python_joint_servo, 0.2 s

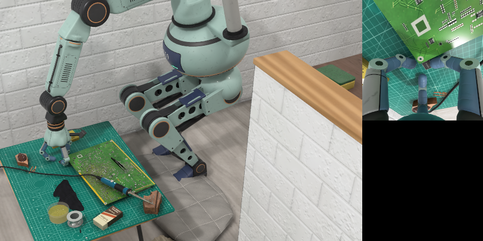R joints -6 77 66 -3 23 -28, 529 62 261, 1 0 -100, 80 60 1, 30, tips 0 -22 132, 21 12 132, -20 12 132. Torso joints 17. Base. Camera 924 1702 1526, -40 -73 -55, -88 47 1
arm.servo_j([-0.100, 1.342, 1.155, -0.058, 0.394, -0.489])
arm.gripper.move(0.030)
arm.move_thumb(0.000, -0.022, 0.132)
arm.move_index(0.021, 0.012, 0.132)
arm.move_middle(-0.020, 0.012, 0.132)
torso.move(0.017)
base.move(0.000, 0.000, 0.000)

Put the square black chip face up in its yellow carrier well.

arm.servo_j([-0.101, 1.344, 1.153, -0.059, 0.394, -0.489])
arm.gripper.move(0.024)
arm.move_thumb(0.000, -0.019, 0.132)
arm.move_index(0.017, 0.010, 0.132)
arm.move_middle(-0.016, 0.010, 0.132)
